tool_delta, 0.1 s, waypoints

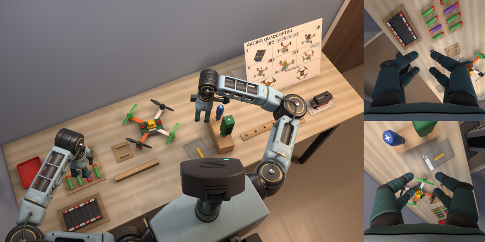R 116 1218 700, -3 100 0, -8 0 -100, 40, tips 18 -28 131, 19 28 131, -19 28 131, -19 -28 131. L -313 1207 464, 0 100 0, 7 0 100, 22, tips 19 19 131, 19 -19 131, -19 -18 131, -19 19 131. Base. Camera 1477, 3 88 48, 100 -3 0

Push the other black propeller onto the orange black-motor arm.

R561486488499503500499t500500500i500500500m500500500r500500500 L500500500500499500499t500501500i500500500m500501500r500501500 B500500500
